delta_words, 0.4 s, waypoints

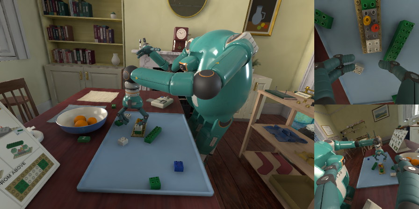R -55 52 1073, 13 11 -98, -95 28 -10, 126, tips 0 -75 146, 12 74 147, -12 74 147. L -94 352 621, 2 100 0, 98 -1 -21, 49, tips 0 34 130, 12 -32 131, -12 -32 131. Base. Camera 427, 2 37 93, 100 -5 0

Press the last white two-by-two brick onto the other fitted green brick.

R right 0 L left 36 down 20 near 52 cw 21 tipleft 1 open 1t500501500i500500500m500500500 B500500500
